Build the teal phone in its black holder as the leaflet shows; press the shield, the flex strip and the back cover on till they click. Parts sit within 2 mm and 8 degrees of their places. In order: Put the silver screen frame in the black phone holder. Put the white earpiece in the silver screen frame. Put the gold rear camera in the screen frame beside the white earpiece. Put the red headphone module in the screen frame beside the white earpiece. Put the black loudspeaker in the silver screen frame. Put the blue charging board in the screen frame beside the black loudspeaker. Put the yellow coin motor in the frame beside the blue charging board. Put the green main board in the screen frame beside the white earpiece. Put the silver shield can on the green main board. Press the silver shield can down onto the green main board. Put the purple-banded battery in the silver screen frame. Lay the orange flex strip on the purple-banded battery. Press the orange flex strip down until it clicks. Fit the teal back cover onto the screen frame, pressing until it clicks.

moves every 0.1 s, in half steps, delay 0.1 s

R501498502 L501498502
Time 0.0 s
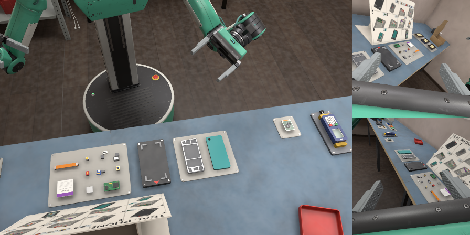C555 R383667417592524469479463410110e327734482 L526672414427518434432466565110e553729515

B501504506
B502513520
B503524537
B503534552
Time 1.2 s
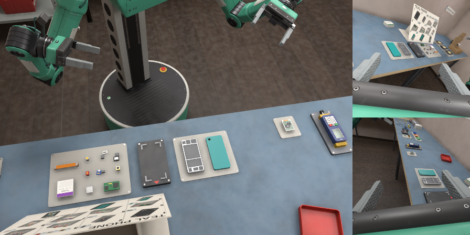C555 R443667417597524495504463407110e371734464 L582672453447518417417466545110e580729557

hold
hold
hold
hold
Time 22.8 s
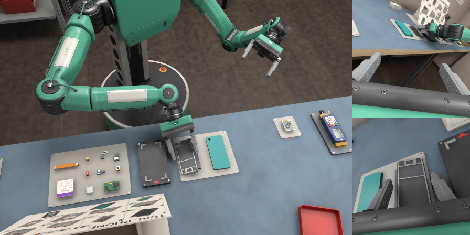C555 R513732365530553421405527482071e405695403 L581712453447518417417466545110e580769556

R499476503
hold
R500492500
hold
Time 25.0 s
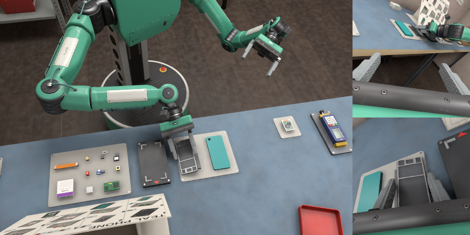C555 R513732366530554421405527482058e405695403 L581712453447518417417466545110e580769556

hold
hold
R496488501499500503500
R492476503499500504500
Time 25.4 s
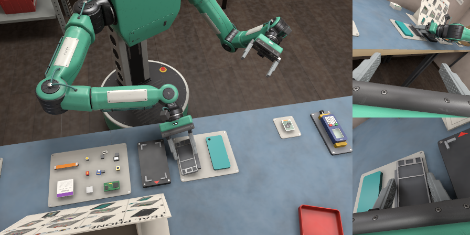C555 R513732365530554421405527482058e405695403 L581712453447518417417466545110e580769556

R479464499499500509500
R461460496497500511500
R438470491496500514500
R422486486497500516500
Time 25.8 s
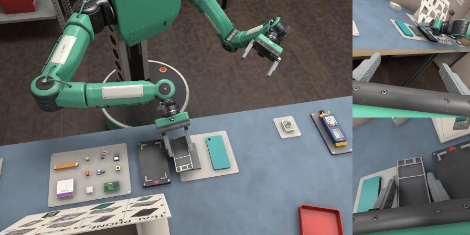C555 R508726365527555420404520482058e402692403 L581712453447518417417466545110e580769556

R415498484497500516500e434488516
R417502485497500516500
R436506490497500516500
R456514494499500515500
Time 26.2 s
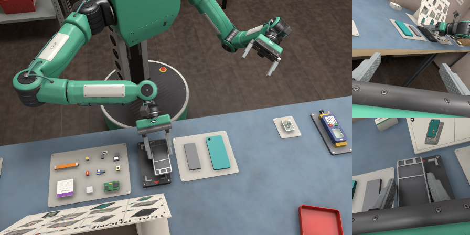C555 R490725361520555419402508481058e388690406 L581712453447518417417466545110e580769556

R479518499498500513500
R492514501499500509500
R498510501
R498504501
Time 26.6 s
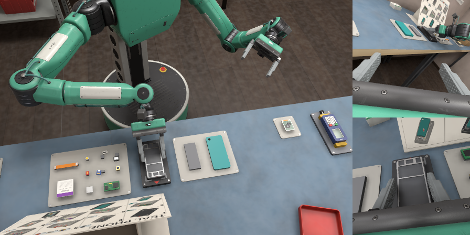C555 R486729360516556419402500480058e385690407 L581712453447518417417466545110e580769556

R499500503
hold
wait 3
R499500503
R499502504
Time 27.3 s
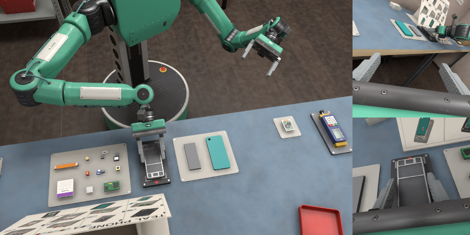C555 R486730360516556419402500481058e385691407 L581712453447518417417466545110e580769556

R501504504
R501504502
R500504500
R499504503
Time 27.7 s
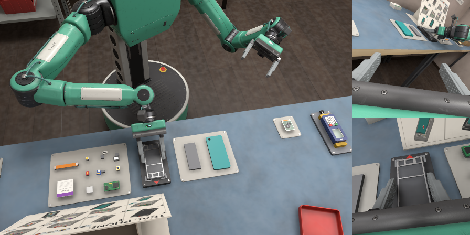C555 R486731361516556419402500481058e385691407 L581712453447518417417466545110e580769556

R499504503
hold
R501500502
R501500502
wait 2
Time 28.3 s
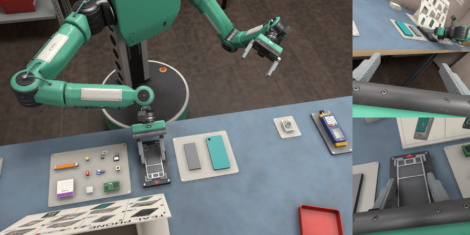C555 R486732361516556419402500481058e385692407 L581712453447518417417466545110e580769556

hold
R499500503500502500510
R499500503500500500507
R501500502500500500500
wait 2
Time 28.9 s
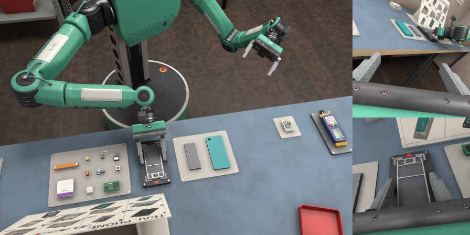C555 R486732361516556419402500481065e385692407 L581712453447518417417466545110e580769556

hold
R496486501
R492474503500498500493
R477464508500494500500
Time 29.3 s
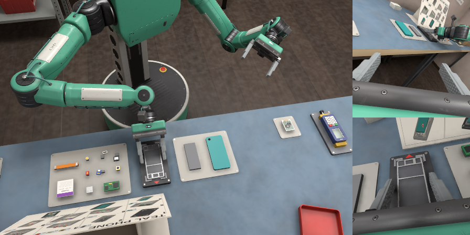C555 R486731361516556419402500481065e385692407 L581712453447518417417466545110e580769556

R457464510500492500493
R429474515500492500493e421490535
R408488520503492501493
R397496521503492501493
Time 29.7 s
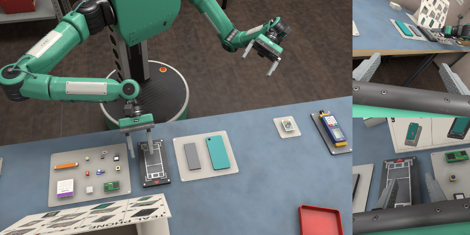C555 R475725363520556420403500475047e374690412 L581712453447518417417466545110e580769556

R397500521501492502493
R398500523500492500493
R404502521500490500493
R425508516502490499493
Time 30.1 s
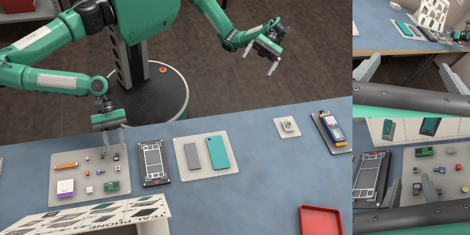C555 R453725368525557422405500469033e351692427 L581712453447518417417466545110e580769556

R451514512503492501494
R477516506501494502500
R491514503501496502500
R499506503500498500500
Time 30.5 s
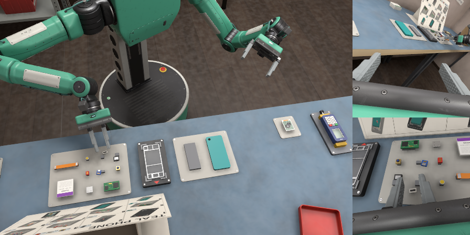C555 R444728369529558424407500464027e340693438 L581712453447518417417466545110e580769556

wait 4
R501496502
hold
R501496502
hold
hold
R502504506500502500500
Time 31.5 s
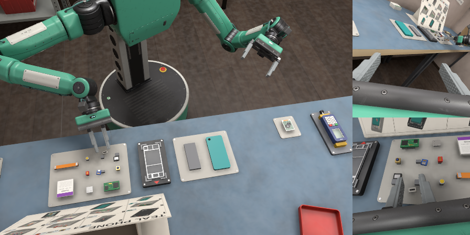C555 R444729369530558424407500464027e339693439 L581712453447518417417466545110e580769556

R505512509500504500500
R504514507500504500500
R501512504
R499514503
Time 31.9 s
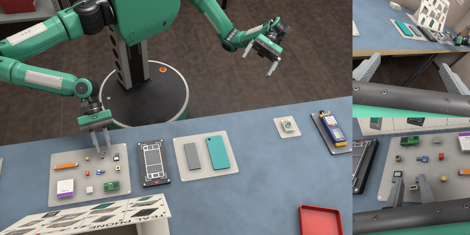C555 R444731370528558424406500466027e340693438 L581712453447518417417466545110e580769556

R499514503500500500494
R501508502
R501502502
hold
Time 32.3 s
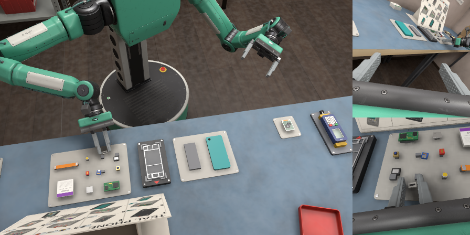C555 R444734370528558424406500466021e340693438 L581712453447518417417466545110e580769556

R501498502500500500494
hold
R501498502500500500494
hold
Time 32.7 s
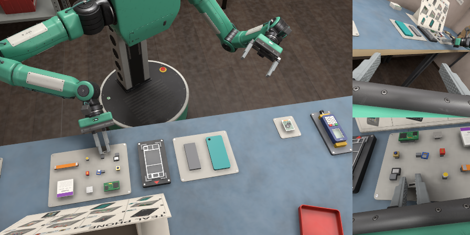C555 R444734370528558424406500466016e340693437 L581712453447518417417466545110e580769556

hold
R499500503
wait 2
R501490502
R503476501500502500500
R513458496500504500500
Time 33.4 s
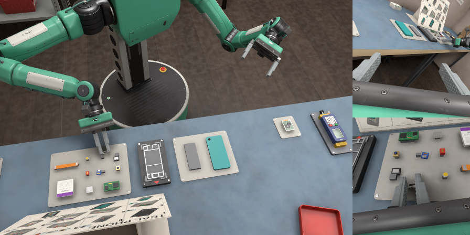C555 R444734370528558424406500466015e340693438 L581712453447518417417466545110e580769556

R530450488500506500500
R555462475500506500500
R577480464500506500500e579484426 Le499500496
R587490459498506501500
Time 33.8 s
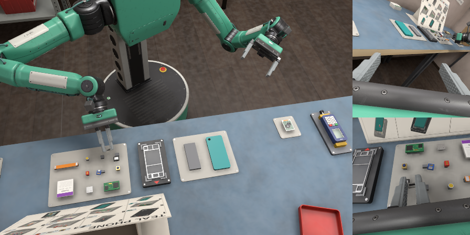C555 R451726367525558423405500469015e347692431 L581712453447518417417466545110e580769556

R587492459498508501500
R586498459500508500500
R587498459499506498500
R587498459499506498500e596494452
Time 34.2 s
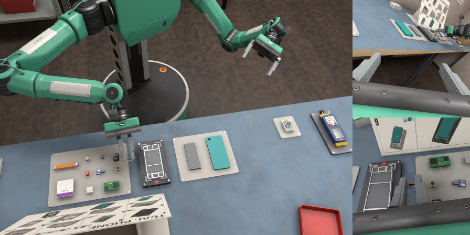C555 R469725357520559422403499474015e366690416 L581712452447518417417466545110e580769556

R582500462498506501500e594492459
R564506470498506501500e577494471
R542512482500506500500e557500481
R520514491500504500500e530508490
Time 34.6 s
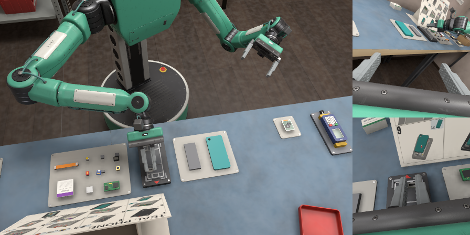C555 R486726349517558420402499479015e385688407 L581712453447518417417466545110e580768556

R508510497
R500508500
R499506503500502500500
R501502502
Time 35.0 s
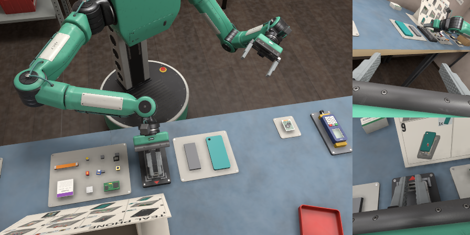C555 R489729347515558420402499481015e389689406 L581712453447518417417466545110e580769556

hold
hold
hold
R499498503
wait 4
R498498501
hold
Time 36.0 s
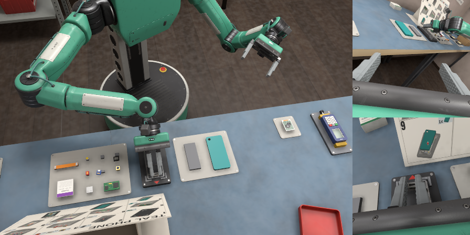C555 R489729347515558420402499482015e389690406 L581712453447518417417466545110e580769556

R499498503
hold
R499498503
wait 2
R499500503
R499502503
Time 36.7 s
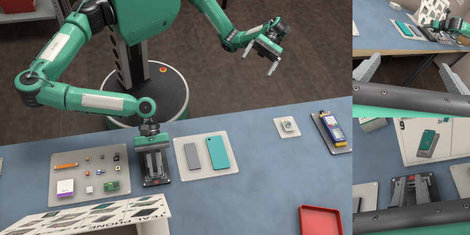C555 R489730347515558420402499482015e389690406 L581712453447518417417466545110e580769556

R500504500
R500504500
R501504502
hold
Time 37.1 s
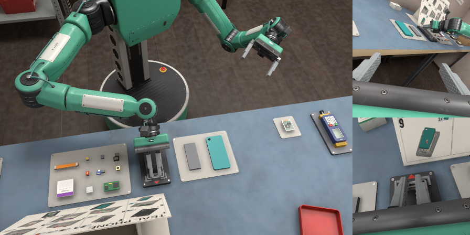C555 R489731347515558420402499482015e389690406 L581712453447518417417466545110e580769556

hold
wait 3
R499500503500498500510
R499500503500498500507
hold
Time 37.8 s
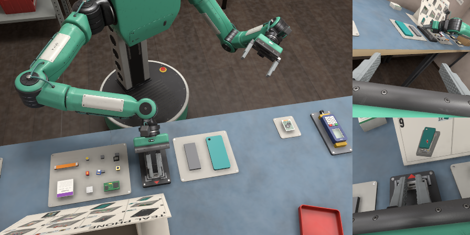C555 R488731347515558420402499481025e389690406 L581712453447518417417466545110e580769556

hold
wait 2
R498488501500496500500
R494478502500490500503
R489472504500478500500
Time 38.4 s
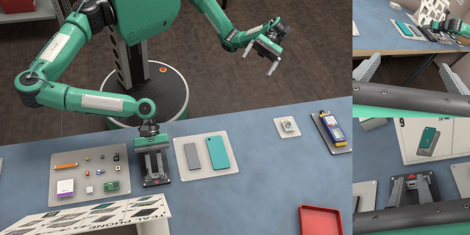C555 R488731347516558420402499480022e388690406 L581712453447518417417466545110e580769556

R483476506500468500500
R479482507500464500500
R477488508499462498500
R477492508499462498500
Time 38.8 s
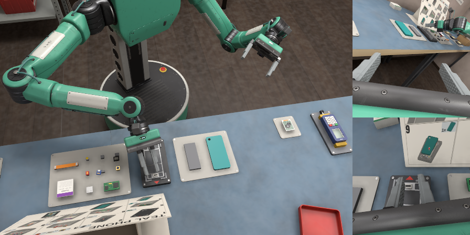C555 R485726348532558425408499460025e378690410 L581712453447518417417466545110e580769556

R475494508500462500500e446498528
R475496508500462500500e451496529
R473498509499462498500e453496530
R473500509500462500500
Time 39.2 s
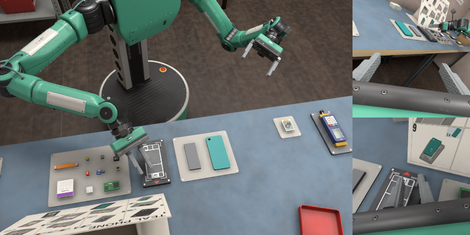C555 R480725349552558437423500436025e365689416 L581712453447518417417466545110e579768556

R476496510500462500500
R477498512500462500500
R474498511499462498500
R474498511499462498500
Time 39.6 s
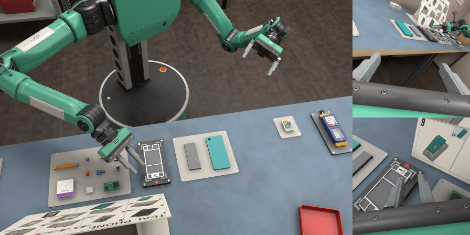C555 R475725351567557453443501418025e357690422 L581712453447518417417466545110e580769556

R474498511500462500500
R477498512500462500500
R477498512499462498500
R475498513499462498500
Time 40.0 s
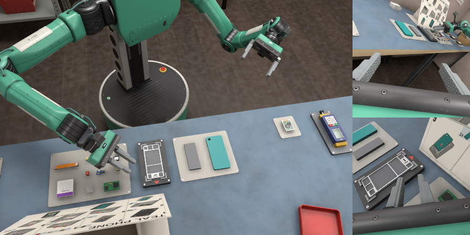C555 R469725352578557473467501406025e353691425 L581712453447518417417466545110e580769556

R475498513499460498500
R477498512499460498500
R477500512500462500500
R476504510500462500500
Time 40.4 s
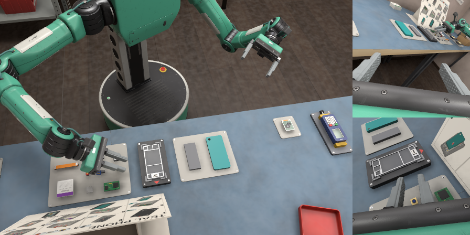C555 R464725354583555496494501400025e354693424 L581712453447518417417466545110e580769556

R476506510499464498500
R484508509499470498500e523500482
R490508508500478500500e520496485
R497504505
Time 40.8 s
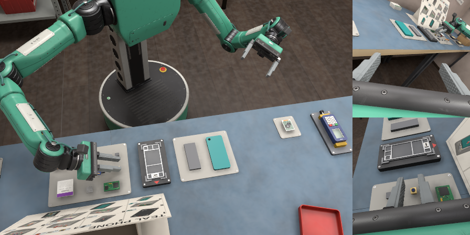C555 R459727356582554517519501402025e358694421 L581712452447518417417466545110e580769556

hold
hold
hold
R497500499498510501500
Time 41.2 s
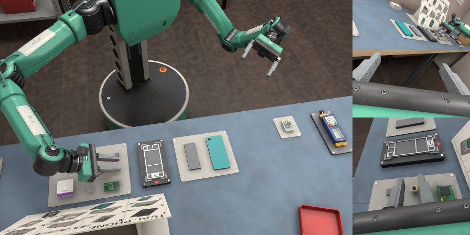C555 R458728356581554521524502403025e360694420 L581712453447518417417466545110e580769556

R497502497499520503500
R496504499499516503500
R501508502
R501514502
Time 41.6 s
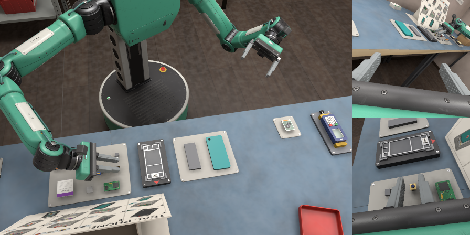C555 R458729355582556513515501401025e357694422 L581712453447518417417466545110e580769556

R501514502500500500494
hold
R501500502
R501498502500500500494
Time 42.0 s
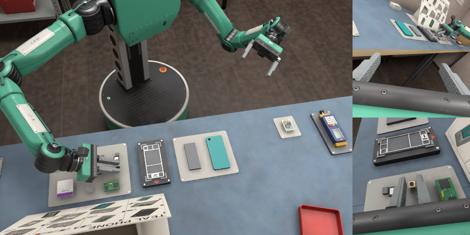C555 R458731355582556513515501401019e356694422 L581712452447518417417466545110e580769556

hold
R501498502500500500496
hold
R501498504500500500496
R501500504
hold
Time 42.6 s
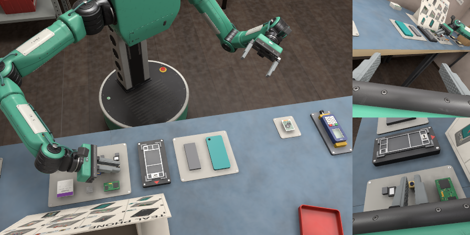C555 R458732355582556513515501401012e357694422 L581712453447518417417466545110e580769556

hold
R501490502
R505478503
R523464499
R541460497500498500500
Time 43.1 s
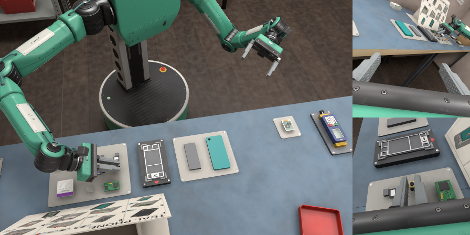C555 R459729355582556513515501401012e357694422 L581712452447518417417466545110e580769556

R563472494
R577486491
R583494489497498499500
R581496490
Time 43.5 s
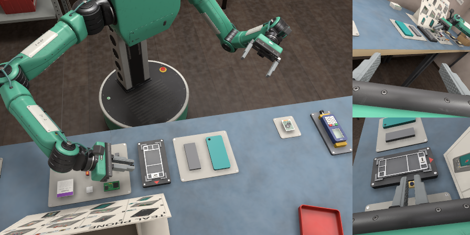C555 R472725353582556514516502401012e365693416 L581712452447518417417466545110e580769556

R581498490e565496466
R579500491500500500500e567496467
R563506492e558500472
R544512494500500500500
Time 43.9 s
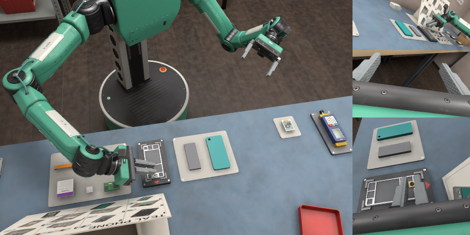C555 R489725350582555515517501401012e378693410 L581712453447518417417466545110e580768556

R523514499
R509514501500498500500
R503508503
R501504502
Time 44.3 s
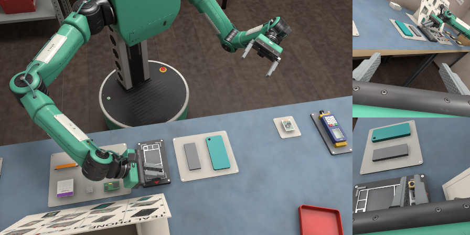C555 R494729349582555516518501402012e384694408 L581712453447518417417466545110e580769556

hold
hold
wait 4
R501500502
hold
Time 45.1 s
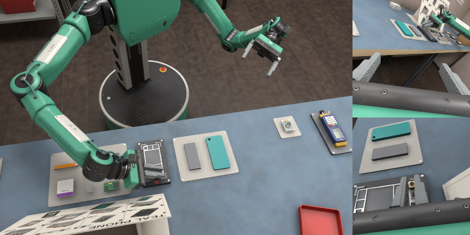C555 R494729349582555516518501402012e384694407 L581712453447518417417466545110e580769556

R499502504
R499504504
R499504503
R501504502
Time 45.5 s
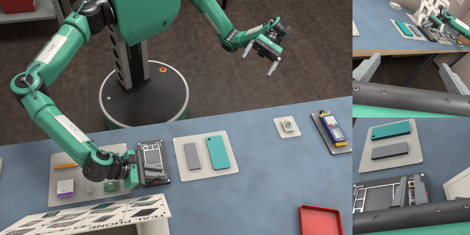C555 R494730349582555516518501402012e384695407 L581712453447518417417466545110e580769556

hold
hold
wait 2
R501500502500502500510
R501500502500502500507
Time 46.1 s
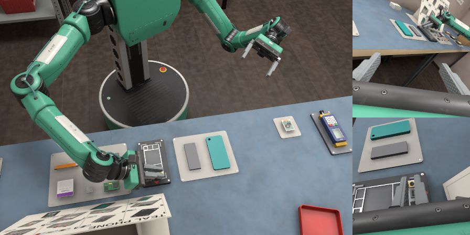C555 R494731349582555515518501402015e384695407 L581712453447518417417466545110e580769556

hold
hold
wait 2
R497486503
R492474503500500500506
